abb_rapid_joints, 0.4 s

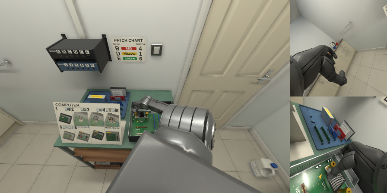R joints -22 39 13 100 29 -48 34, 399 -462 108, 7 13 -99, 87 -49 0, 48, tips 12 -5 104, 13 76 102, 5 36 62, -8 34 55, -18 33 50. L joints 13 53 -8 126 29 -64 27, 530 300 378, 41 8 -91, -90 15 -40, 28, tips 13 -11 91, 13 -67 92, 5 -36 62, -8 -34 55, -18 -33 50. Torso joints 921. Base. Head -60 46. Camera 92 -70 773, 35 -61 -72, -87 -50 0
T_ROB_R: MoveAbsJ [-21.9,39.4,12.9,99.6,29.4,-47.6,33.7], vmax, fine, tool0;
T_ROB_R: g_MoveTo 48.4;
T_ROB_R: Set_thumb [12.0,-5.1,103.7];
T_ROB_R: Set_index [12.5,75.5,102.5];
T_ROB_R: Set_middle [5.2,36.3,62.4];
T_ROB_R: Set_ring [-7.9,33.9,55.4];
T_ROB_R: Set_little [-18.1,32.8,50.1];
T_ROB_L: MoveAbsJ [13.0,53.4,-8.1,126.4,29.2,-64.4,26.5], vmax, fine, tool0;
T_ROB_L: g_MoveTo 28.0;
T_ROB_L: Set_thumb [13.3,-11.1,91.0];
T_ROB_L: Set_index [12.9,-67.2,91.8];
T_ROB_L: Set_middle [5.4,-36.2,62.4];
T_ROB_L: Set_ring [-8.3,-34.1,55.2];
T_ROB_L: Set_little [-18.0,-32.5,50.3];
Set_torso [921.3];
Set_base [0.0,0.0,0.0];
Set_head [-60.2,45.8];

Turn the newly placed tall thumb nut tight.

T_ROB_R: MoveAbsJ [-22.2,41.5,11.6,97.1,34.9,-44.0,29.7], vmax, fine, tool0;
T_ROB_R: g_MoveTo 33.1;
T_ROB_R: Set_thumb [12.1,2.6,97.8];
T_ROB_R: Set_index [13.9,60.1,91.2];
T_ROB_R: Set_middle [5.2,36.3,62.3];
T_ROB_R: Set_ring [-7.9,34.0,55.5];
T_ROB_R: Set_little [-18.1,32.7,50.2];
T_ROB_L: g_MoveTo 28.5;
T_ROB_L: Set_thumb [12.5,-10.5,91.1];
T_ROB_L: Set_index [12.7,-67.3,91.8];
T_ROB_L: Set_middle [5.4,-36.2,62.5];
T_ROB_L: Set_little [-17.8,-32.5,50.4];
Set_base [-0.1,0.0,0.0];
Set_head [-60.1,45.8];
